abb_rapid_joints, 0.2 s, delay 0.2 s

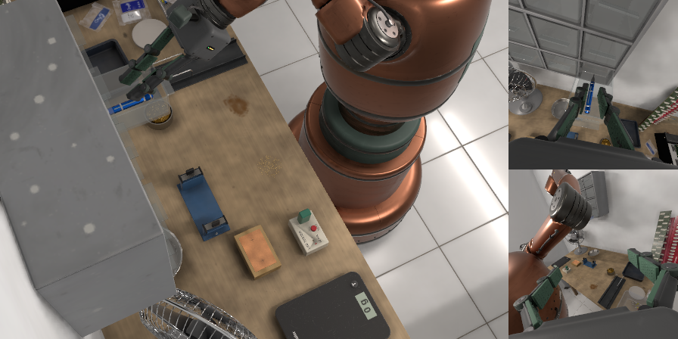R joints 50 53 -1 118 -60 69 -25, 426 -72 482, 3 97 -23, 100 -2 3, 138. L joints 128 1 75 115 -89 -83 127, 436 555 525, 56 55 -62, 70 -71 0, 24. Torso joints 309. Camera 96 1083 1514, 9 -41 -91, -95 -32 5
T_ROB_R: MoveAbsJ [50.0,53.1,-0.6,117.6,-59.5,68.7,-24.8], vmax, fine, tool0;
T_ROB_R: g_MoveTo 138.0;
T_ROB_L: MoveAbsJ [128.0,0.8,75.4,115.2,-88.9,-82.8,127.0], vmax, fine, tool0;
T_ROB_L: g_MoveTo 23.7;
Set_torso [308.7];

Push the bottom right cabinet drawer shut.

T_ROB_R: MoveAbsJ [50.1,53.2,-0.6,117.6,-59.5,68.7,-24.7], vmax, fine, tool0;
T_ROB_L: MoveAbsJ [133.0,-6.8,68.0,124.5,-95.3,-84.6,123.0], vmax, fine, tool0;
